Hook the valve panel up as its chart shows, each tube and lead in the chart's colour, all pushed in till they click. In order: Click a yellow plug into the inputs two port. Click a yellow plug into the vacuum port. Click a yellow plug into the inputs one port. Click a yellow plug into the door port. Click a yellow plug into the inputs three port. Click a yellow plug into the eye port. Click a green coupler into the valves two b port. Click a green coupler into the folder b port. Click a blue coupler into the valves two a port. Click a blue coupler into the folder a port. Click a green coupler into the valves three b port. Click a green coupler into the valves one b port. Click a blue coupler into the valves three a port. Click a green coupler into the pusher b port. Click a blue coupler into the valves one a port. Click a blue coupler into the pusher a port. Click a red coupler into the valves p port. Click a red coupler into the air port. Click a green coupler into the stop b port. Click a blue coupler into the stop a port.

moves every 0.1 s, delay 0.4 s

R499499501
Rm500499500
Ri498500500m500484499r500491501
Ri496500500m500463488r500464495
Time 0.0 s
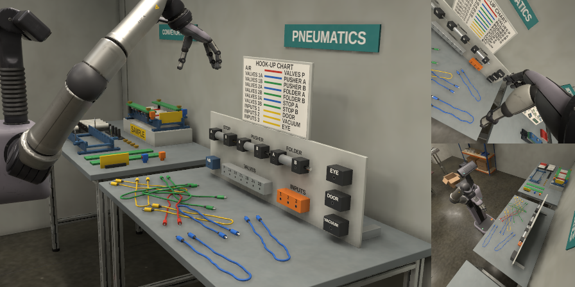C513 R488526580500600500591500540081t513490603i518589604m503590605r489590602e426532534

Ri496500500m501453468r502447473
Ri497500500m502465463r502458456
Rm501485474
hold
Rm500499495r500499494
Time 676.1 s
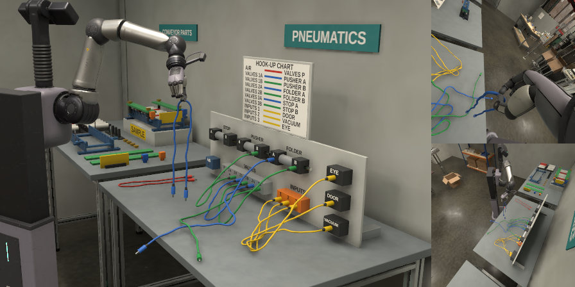C513 R476560644520598501484504401000t514531591i516544593m506538552r492536547e399506693

hold
hold
hold
hold
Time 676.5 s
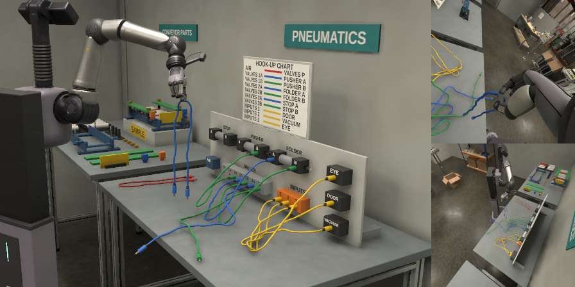C513 R476560644520598501484504401000t514531591i516544593m506538552r492536547e399506693

hold
hold
hold
hold
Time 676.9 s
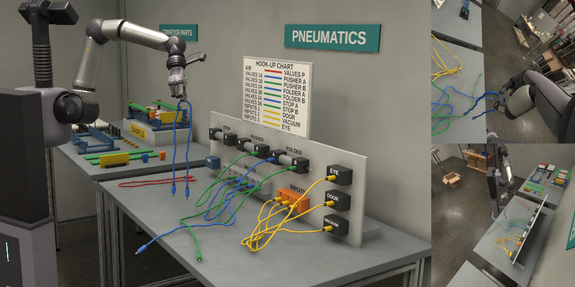C513 R476560644520598501484504401000t514531591i516544593m506538552r492536547e399506693

hold
hold
hold
hold
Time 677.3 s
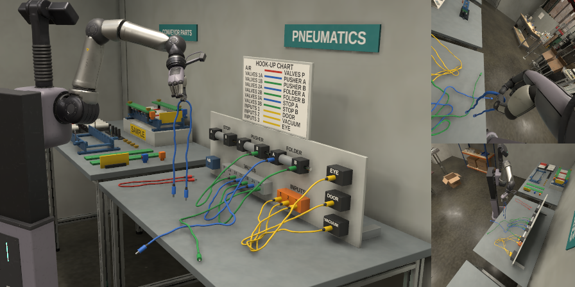C513 R476560644520598501484504401000t514531591i516544593m506538552r492536547e399506693

hold
hold
hold
hold
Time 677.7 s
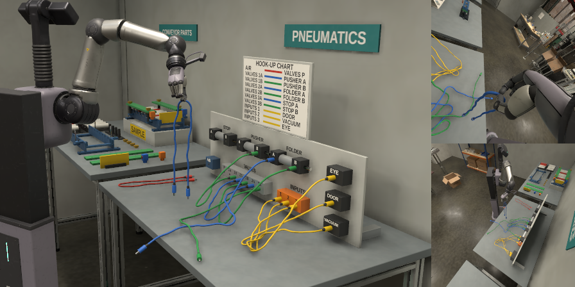C513 R476560644520598501484504401000t514531591i516544593m506538552r492536547e399506693

hold
hold
hold
hold
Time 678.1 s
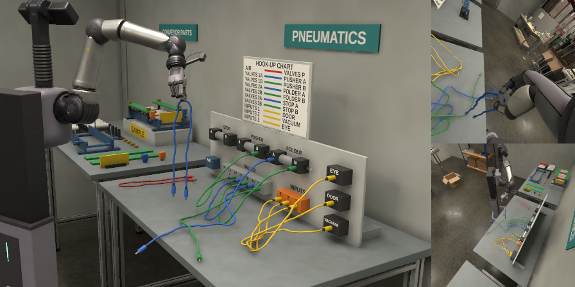C513 R476560644520598501484504401000t514531591i516544593m506538552r492536547e399506693

hold
hold
R496499507500502500500
R493500515500504500500
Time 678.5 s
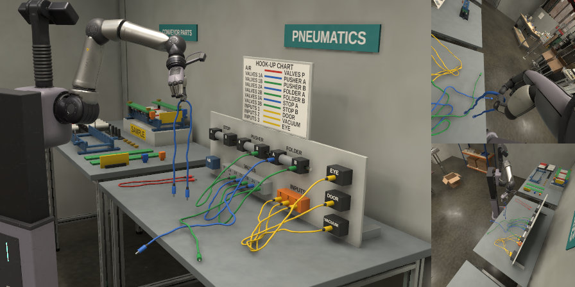C513 R476560644520598501484504401000t514531591i516544593m506538552r492536547e399506693

R489500529500507501500
R485501541501509501500
R482501550501511502500e490504531
R480501553501513502500t502515491i503485489e489506534
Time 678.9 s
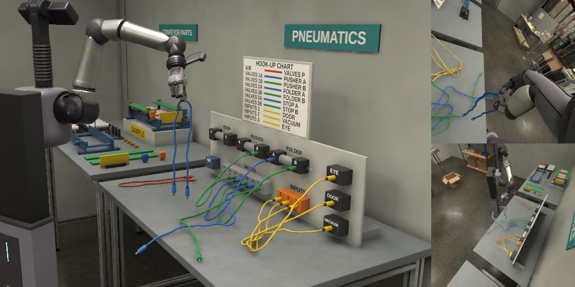C513 R475560645520598500483504402000t514531591i516544593m506538552r492536547e398506694

R479501554501513502500t503517489i504483487e489506531
R479502555502513502500t503520487i504481485e488503519
R480502555502513502500t504522485i505480482e489500506
R481503554502514502500t504523483i505478480e492498496
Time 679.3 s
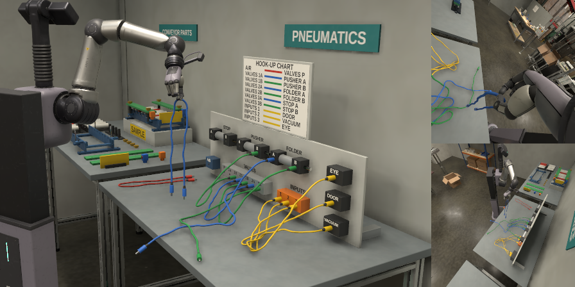C513 R470561658519598499472504404000t514531591i516544593m506538552r492536547e395507704

R486505551501514501500t505525480i506477477e500497491
R492509549501514501500i506477478e510498489
R499513546500514501500e521500488
R504517544500514501500e529503489
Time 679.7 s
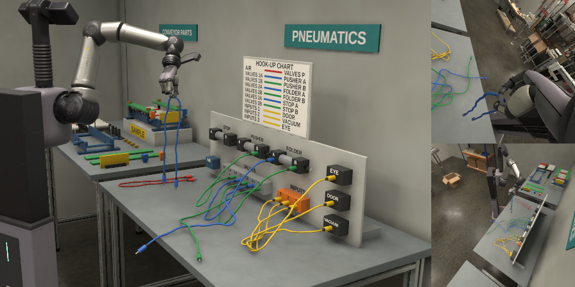C513 R464562677517599497458505410000t514531591i516544593m506538552r492536547e391508708

R508519543499514501500e535506491
R509519542499514500500e538509493
R509519542499514500500e540512494
R508519541499514500500e540515496
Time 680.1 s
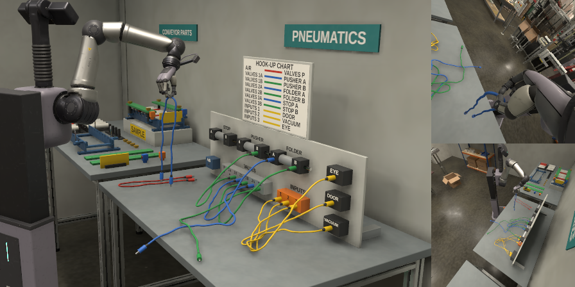C513 R461565693515599495443504418000t514531591i516544593m506538552r492536547e396508705

R506521536499512500500e536516499
R504523529499509500500e528515500
R499527516500503499500
R494530505500498497500t505523483i506478480
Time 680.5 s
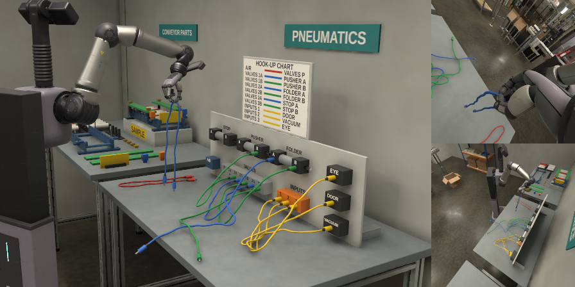C513 R465572707514599490430503428000t514531591i516544593m506538552r492536547e409511704

R489533494501494496500t504520486i505481484
R487534489501492496500t503516490i504485488m500500499r500501499
R485535485501493496500t503515491i504485489
R483536483501495496500t503517489i504483487
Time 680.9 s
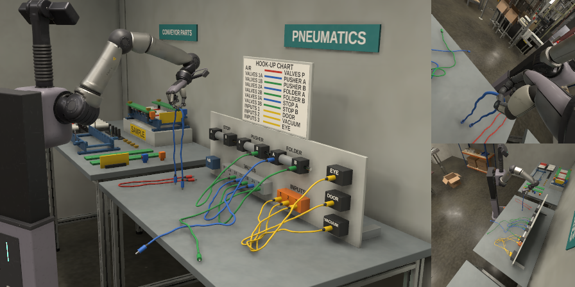C513 R466581716513598488424502435000t514531591i516544593m506538552r492536547e416515704

R479537481502498496500t504519487i505481484m500500501r500500501
R476537479503501497500t504522485i505480482e494496493
R473537477503503497500t505524483i506478480e496497494
R472537476503505497500t505525480i506477477e498498495
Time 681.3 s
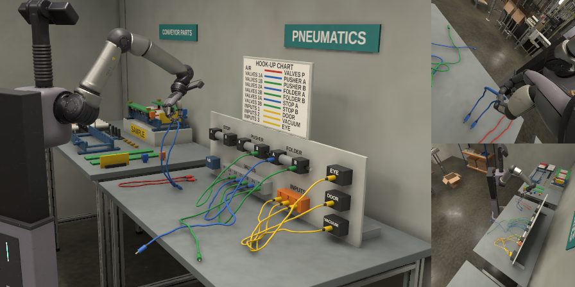C513 R462593713518598490430506429000t514531592i516544593m506538552r492537546e414513702

R472537476503505497500e501499496
R473537477503505498500
R473537477502505498500
R474537478501505498500
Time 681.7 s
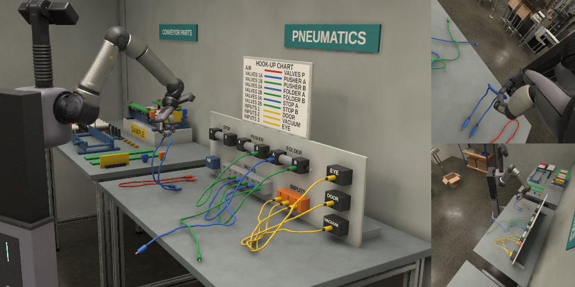C513 R455606705522597492429511430000t514531591i516544593m506538553r492537547e413512699

R476536479500504499500t504522484i505479481
R479535480499503501500t504521485i505480482e520514504
R482534482498502503500t505523482i506478479e526518502
R483534483498501504500t505525480i506477477e528521503
